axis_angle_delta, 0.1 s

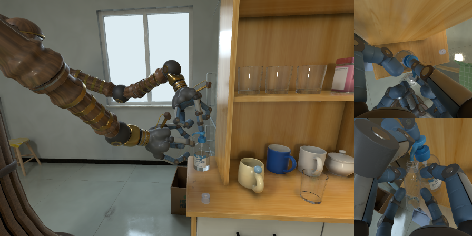R 845 92 100, 79 51 -35, -4 -52 -85, 49, tips 0 -34 178, 33 0 179, 1 35 179, -35 -1 179. L 902 97 174, 43 -35 -83, 52 -66 55, 16, tips 0 1 180, 34 0 132, 0 -34 132, -34 0 132. Camera 860 -563 372, -8 97 -23, 100 7 -2

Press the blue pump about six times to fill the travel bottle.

right position: 0.1 0.0 -0.1; rotation: -0.24 0.97 -0.06 0.1; gripper: 3.5; thumb: 0.0 0.3 -0.1; index: -0.3 -0.1 -0.1; middle: -0.2 -0.6 -0.2; ring: 0.8 0.3 -0.3
left position: 0.0 0.0 -1.2; rotation: 0.47 0.88 0.04 0.6; gripper: 1.7; thumb: 0.0 0.1 0.0; index: 0.0 0.0 0.0; middle: 0.0 0.0 0.1; ring: 0.0 0.0 0.0
